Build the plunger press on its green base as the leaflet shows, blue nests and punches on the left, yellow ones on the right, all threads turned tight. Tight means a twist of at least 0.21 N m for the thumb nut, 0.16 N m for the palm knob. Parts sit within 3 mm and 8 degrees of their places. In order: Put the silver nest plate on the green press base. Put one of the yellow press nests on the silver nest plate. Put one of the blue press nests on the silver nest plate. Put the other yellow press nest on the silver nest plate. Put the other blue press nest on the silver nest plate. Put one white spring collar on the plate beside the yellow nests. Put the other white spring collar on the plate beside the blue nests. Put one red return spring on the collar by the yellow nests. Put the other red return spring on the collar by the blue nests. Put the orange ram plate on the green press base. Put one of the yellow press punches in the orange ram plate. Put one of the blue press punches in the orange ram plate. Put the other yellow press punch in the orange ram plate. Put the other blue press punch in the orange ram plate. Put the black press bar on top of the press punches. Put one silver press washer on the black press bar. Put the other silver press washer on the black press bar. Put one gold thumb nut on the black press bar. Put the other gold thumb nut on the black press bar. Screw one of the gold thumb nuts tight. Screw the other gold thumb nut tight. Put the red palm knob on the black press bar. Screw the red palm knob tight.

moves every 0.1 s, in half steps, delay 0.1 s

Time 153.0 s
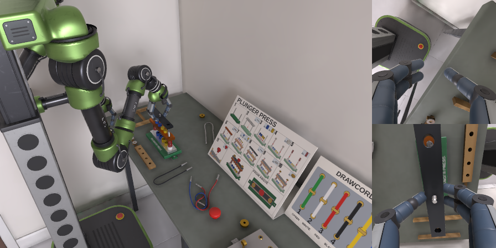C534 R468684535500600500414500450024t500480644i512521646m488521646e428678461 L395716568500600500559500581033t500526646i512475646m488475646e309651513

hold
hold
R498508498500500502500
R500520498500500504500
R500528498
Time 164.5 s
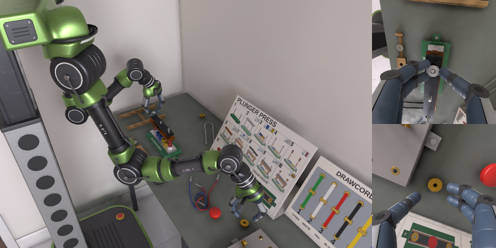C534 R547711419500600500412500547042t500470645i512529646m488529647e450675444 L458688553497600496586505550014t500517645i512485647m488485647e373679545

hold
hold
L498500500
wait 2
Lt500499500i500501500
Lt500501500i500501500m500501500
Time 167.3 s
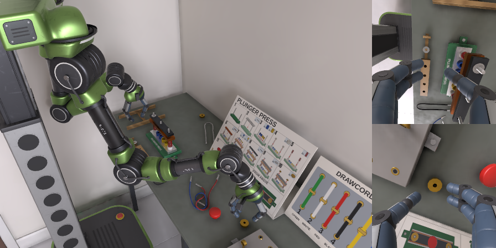C534 R547711419500600500412500547042t500470645i512529646m488529647e450675444 L439688540498600499586503550034t500526646i512475647m488475647e356678548

L477604489
L487598494
L492586497
L496564500
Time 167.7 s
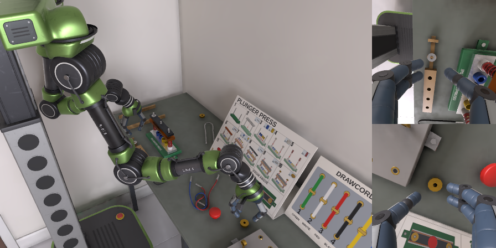C534 R548711419500600500412500547042t500470645i512529646m488529647e450675444 L435705538497600498586504550034t500526646i512475647m488475647e343675552

L498536500
hold
L498502500
hold
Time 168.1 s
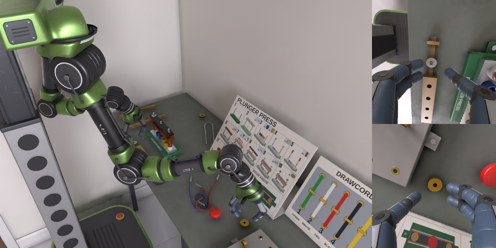C534 R547711419500600500412500547042t500470645i512529646m488529647e450675444 L435711538497600498586503550034t500526646i512475647m488475647e340674553

hold
L498514500t500499500i500501500m500501500
L498528502
L498538502
L498534502
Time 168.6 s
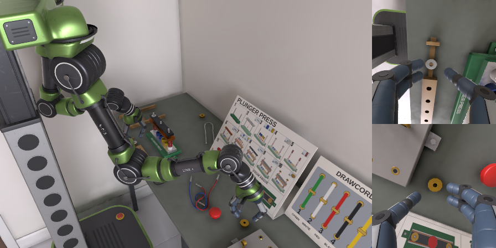C534 R547711419500600500412500547042t500470645i512529646m488529647e450675444 L435713538497600498586503550033t500525646i512475647m488475647e340674553

L498530500500500500500
L498524500
L498516500
hold
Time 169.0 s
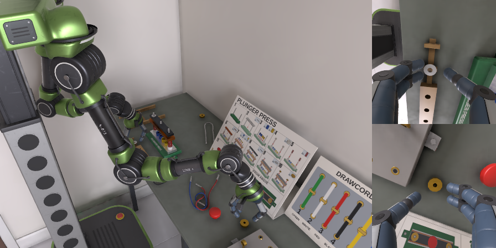C534 R547711419500600500412500547042t500470645i512529646m488529647e450675444 L435719538497600498586504550032t500525646i512476647m488476647e339674553

hold
Lt500496500i500505500m500505500
Lt500495500i500506500m500506500
Li500506500m500506500
Lt500495500i500506500m500506500
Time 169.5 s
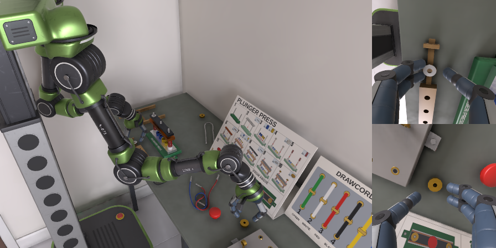C534 R547711419500600500412500547042t500470645i512529646m488529647e450675444 L435720538497600498586503550028t500524645i512478647m488478647e339674553

Lt500495500i500506500m500506500
Lt500495500i500506499m500506499
Lt500495500i500506499m500506499
Lt500501500i500503500m500504500
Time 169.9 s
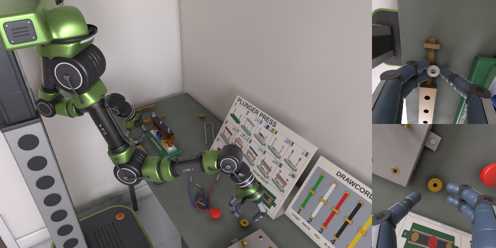C534 R547711419500600500412500547042t500470645i512529646m488529647e450675444 L435720538497600498586503550016t500518646i512485647m488485647e339674554

Lt500498499i500502499m500503499
Lm500502499
hold
Li500501500
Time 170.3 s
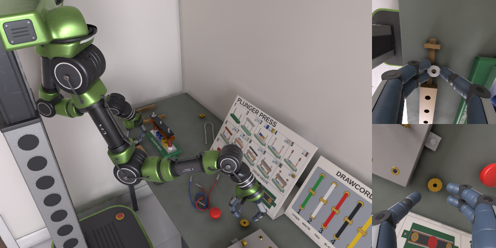C534 R547711419500600500412500547042t500470645i512529646m488529647e450675444 L435720538497600498586503550015t500518645i512486647m488486647e339674553

hold
hold
L500480498
L503454490
